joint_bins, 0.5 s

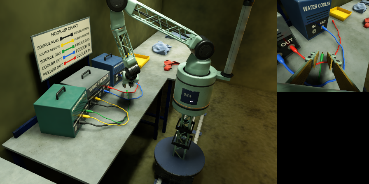R joints 59 59 139 67 -45 27, 89 -531 89, -54 -37 -76, -56 83 0, 38. Torso joints 333. Base. Camera 1498 153 1006, -78 -32 -53, -41 91 4

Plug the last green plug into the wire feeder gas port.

130 145 124 118 121 143 36 128 128 128 128
